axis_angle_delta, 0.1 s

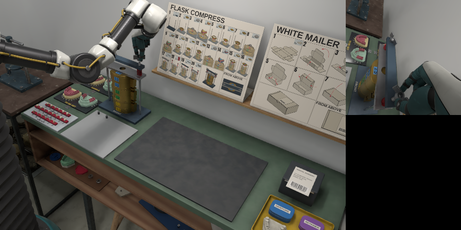R 532 -471 304, 0 0 -100, 68 73 0, 5, tips 15 33 124, 15 62 125, 7 45 63, -10 43 56, -22 42 51. Base. Camera -613 -956 934, 77 22 -59, 31 -95 5

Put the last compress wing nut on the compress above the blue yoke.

position: 0.0 0.0 -0.6; rotation: 0.02 -0.83 -0.56 0.1; gripper: 0.0; thumb: 0.1 0.8 -0.2; index: 0.1 -0.7 -0.2; middle: 0.0 0.0 0.0; ring: 0.0 0.0 0.0; little: 0.0 0.0 0.0
base: 0.0 0.0 0.0
